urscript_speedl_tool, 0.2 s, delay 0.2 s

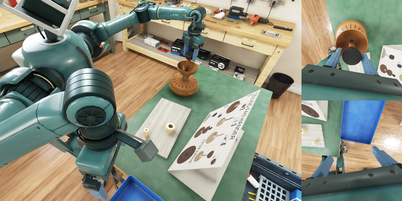R -76 365 159, 0 100 0, -20 0 -98, 110. L 224 472 816, 1 100 -1, 58 -1 -81, 56. Base. Camera 717, 2 71 70, 100 -2 0

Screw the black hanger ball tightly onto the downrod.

speedl(in_tool([0.000, 0.000, 0.000, 0.00, 0.00, 0.00]), a=5) # right
rq_move(0) # right
speedl(in_tool([0.000, 0.000, 0.000, 0.00, 0.00, 0.02]), a=5) # left
rq_move(140) # left
set_base([0.000, 0.000, 0.00])
